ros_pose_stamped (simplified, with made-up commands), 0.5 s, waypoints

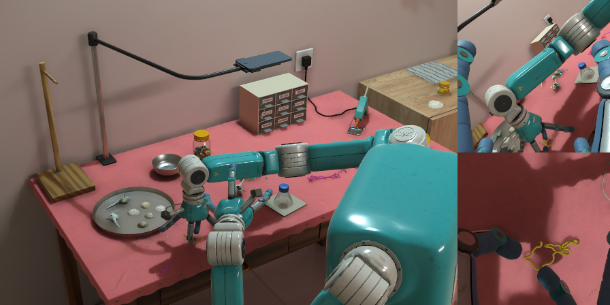R 563 -35 24, -1 1 -100, 24 -97 -1, 24, tips 0 -23 111, 95 0 110, 0 14 112, -95 0 110. L 379 90 293, 31 -95 -7, -94 -31 16, 126, tips 0 73 123, 73 0 123, 0 -73 123, -73 0 123. Camera -106 1186 1106, 36 -78 -50, -91 -42 0
right_pose: {position: {x: 0.5629, y: -0.0347, z: 0.0243}, orientation: {x: -0.993, y: -0.120, z: 0.002, w: 0.006}}
right_gripper: {position: 0.0239}
right_thumb: {thumb_x: 0.0000, thumb_y: -0.0230, thumb_z: 0.1111}
right_index: {index_x: 0.0947, index_y: 0.0000, index_z: 0.1100}
right_middle: {middle_x: 0.0000, middle_y: 0.0143, middle_z: 0.1115}
right_ring: {ring_x: -0.0950, ring_y: 0.0000, ring_z: 0.1097}
left_pose: {position: {x: 0.3791, y: 0.0902, z: 0.2931}, orientation: {x: 0.623, y: -0.383, z: 0.518, w: 0.443}}
left_gripper: {position: 0.1261}
left_thumb: {thumb_x: 0.0000, thumb_y: 0.0727, thumb_z: 0.1231}
left_index: {index_x: 0.0728, index_y: 0.0000, index_z: 0.1231}
left_middle: {middle_x: 0.0000, middle_y: -0.0728, middle_z: 0.1231}
left_ring: {ring_x: -0.0728, ring_y: 0.0000, ring_z: 0.1231}

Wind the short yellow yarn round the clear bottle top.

right_pose: {position: {x: 0.5629, y: -0.0346, z: 0.0223}, orientation: {x: -0.993, y: -0.120, z: 0.002, w: 0.006}}
right_gripper: {position: 0.0140}
right_thumb: {thumb_x: 0.0000, thumb_y: -0.0146, thumb_z: 0.1113}
right_index: {index_x: 0.0969, index_y: 0.0000, index_z: 0.1077}
right_middle: {middle_x: 0.0000, middle_y: 0.0118, middle_z: 0.1104}
right_ring: {ring_x: -0.0968, ring_y: 0.0000, ring_z: 0.1088}
left_pose: {position: {x: 0.3783, y: 0.0903, z: 0.2931}, orientation: {x: 0.623, y: -0.383, z: 0.518, w: 0.443}}
